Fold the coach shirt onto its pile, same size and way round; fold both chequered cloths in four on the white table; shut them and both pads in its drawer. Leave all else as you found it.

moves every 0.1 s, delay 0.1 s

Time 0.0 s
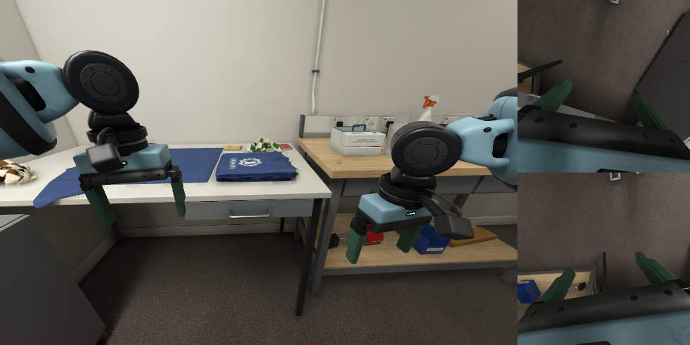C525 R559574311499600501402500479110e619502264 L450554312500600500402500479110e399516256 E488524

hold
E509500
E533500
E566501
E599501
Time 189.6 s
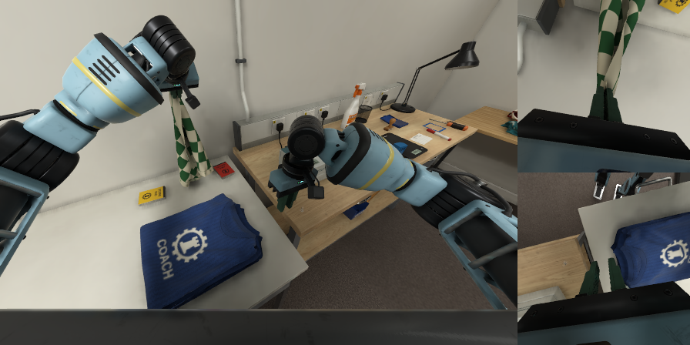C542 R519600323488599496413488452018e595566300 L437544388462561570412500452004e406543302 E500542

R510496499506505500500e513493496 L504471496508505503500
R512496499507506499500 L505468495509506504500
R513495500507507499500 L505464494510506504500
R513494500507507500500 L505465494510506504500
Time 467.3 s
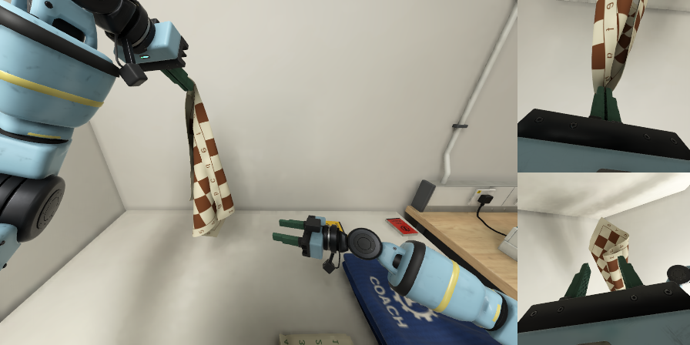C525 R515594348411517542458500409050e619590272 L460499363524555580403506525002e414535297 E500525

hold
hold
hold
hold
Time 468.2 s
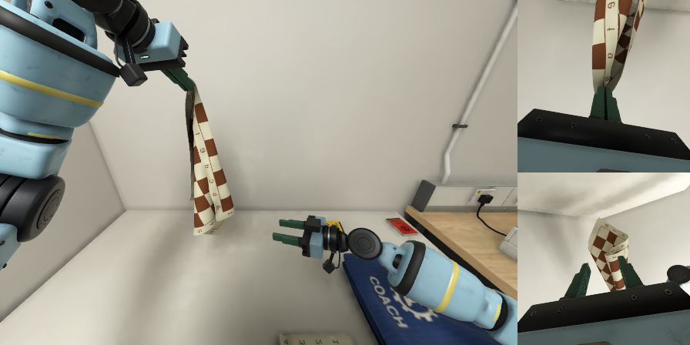C525 R515594348411517542458500409050e619590272 L460499363524555580403506525002e414535297 E500525

R498500499501502501500 L501499502499497497500
R498500499501504502500 L502499503499495495500
R498500499501504502497 L502498504498494493500
R497500499502505502500e503493501 L502498505498493491500
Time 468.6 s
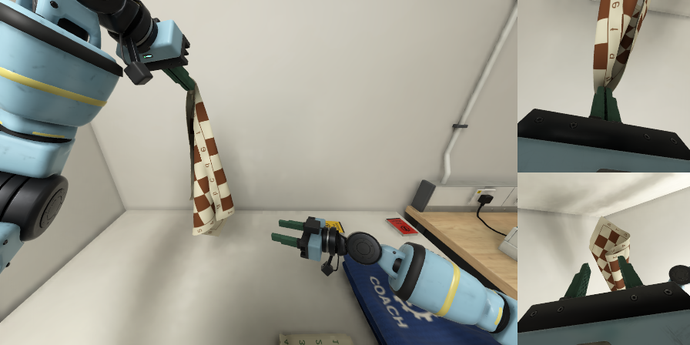C525 R514595348412515546454500411049e619589272 L461499365523555580403514519002e415535297 E500525

R495499498502506502497e503493502 L503496506498492490500
R494499495502505503500e500504498 L503497506497492490500
R495499496502505503500e496517494 L502497505497492490500
R495498497502506503500e491528490 L503496505498492490500
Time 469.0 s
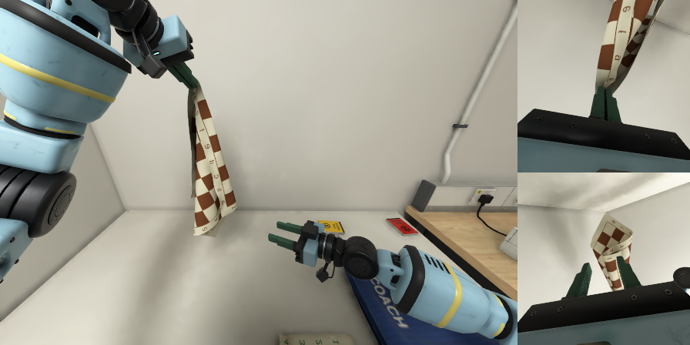C525 R512594346415511552448501415046e620588272 L462498367522556580404526508002e418534298 E500525

R495498498502507503497e486537486 L503497506498491490500
R496498498502507504500e482539484 L503497506498491490500
R497498498502506504500e481537484 L503496506498492490500
R496499498503506503500 L503497506497492489500
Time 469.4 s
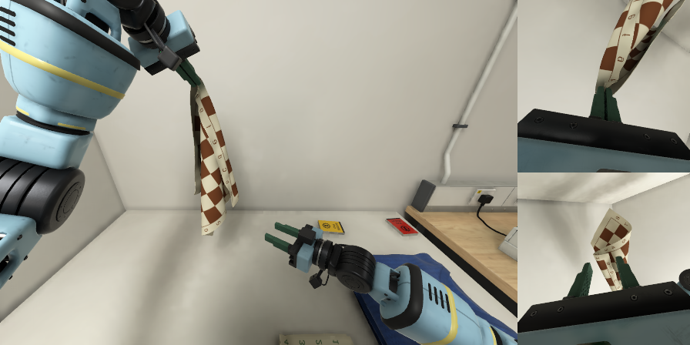C525 R510594345420505559440501420043e615602267 L463496369520555581409540495002e421533298 E500525

R496499498503507503497 L503497506497491489500
R496498497502507503500 L503496506497491489500
R496499497502507503500 L502497506497491489500
R495498497503506504500 L503497505498491489500
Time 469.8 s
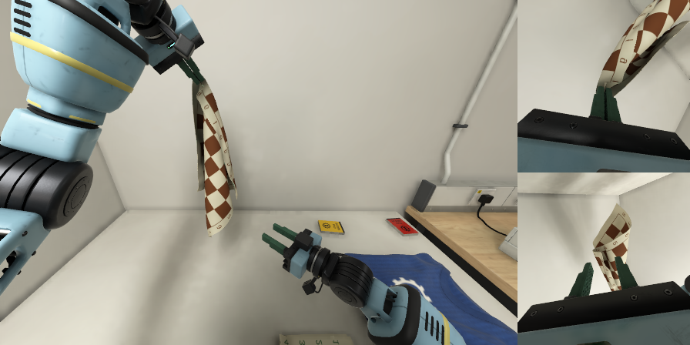C525 R508593344426500567433501426040e605615260 L464495372518556581418554481002e425530298 E500525

R495499498503506504500 L503497505498491489500
R495498499503506503500 L503497505498492489500
R494499500503507502497 L503497505498492489500
R494498501503507502497 L502497505498492489500
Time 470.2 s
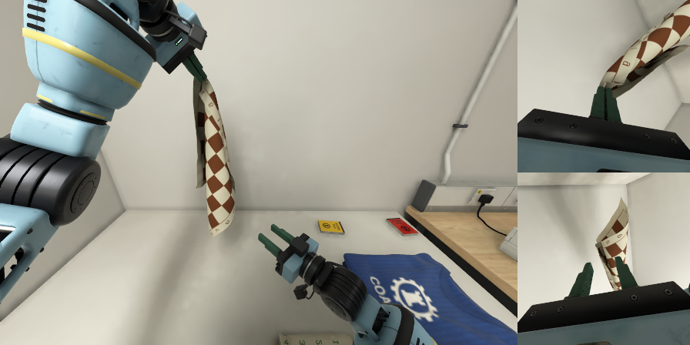C525 R506593343433493574426501433037e592626252 L466494374517556581433567468002e430528298 E500525

R493499501503506503500 L503497505498493489500
R493499500504506503500 L504497505498492489500
R494499500504506503500 L503496504498492489500
R495498500503507503500 L503496504498492488500
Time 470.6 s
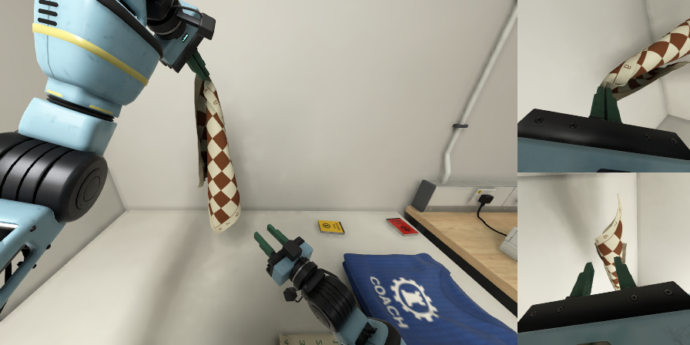C525 R503592343440487579420501440037e580632247 L467492376517556581448575459002e433526297 E500525

R494498500503507502500 L503497504498492488500
R494499500503506502500 L503497505497492489500
R495499501503506503500 L503496505498492489500
R495499500503507503500 L504496504498492489500
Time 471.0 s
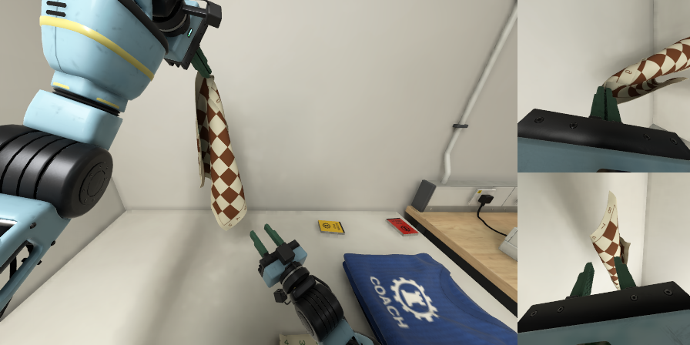C525 R501592343447482583415501447037e571635242 L468491378517557581465580451002e436525297 E500525

R494499500504507502497 L503498504498492489500
R494499500503506502500 L502497504498493489500
R495499500502505502500 L502497504498494491500
R497499500502504502500 L502498503499495493500
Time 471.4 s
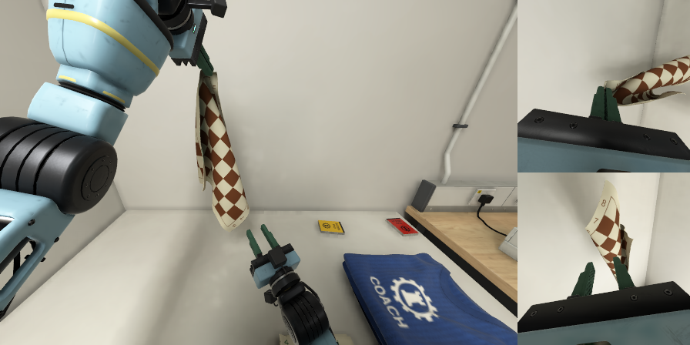C525 R498592343457476587410500456034e555637234 L470490380517557581485582445002e440521296 E500525

R498500500502503501500 L502498502500497495500
L501500501500498497500
hold
L500500500
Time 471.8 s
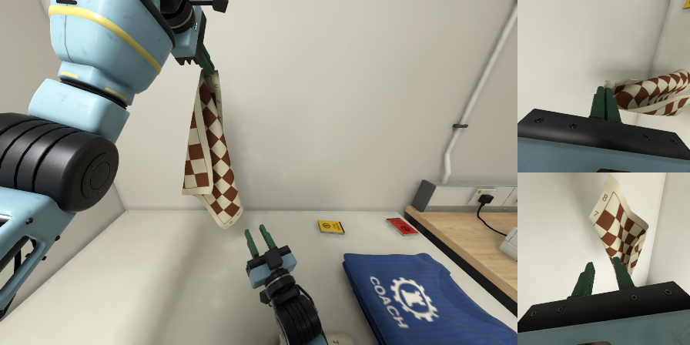C525 R498592343459474588409500458034e551637232 L470489380517556581491583445002e440521295 E500525

hold
hold
hold
hold
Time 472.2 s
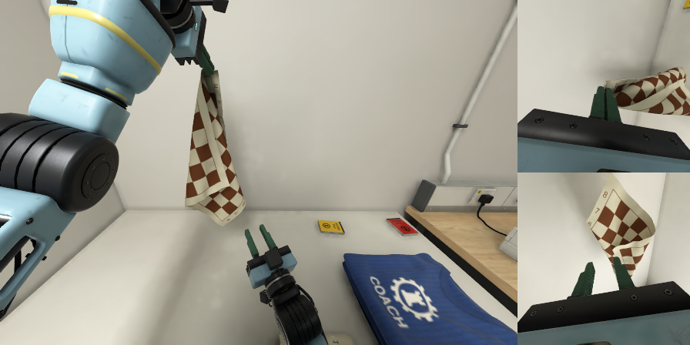C525 R498592343459474588409500458034e551637232 L470489381517556581491583445002e440521295 E500525

hold
hold
hold
hold
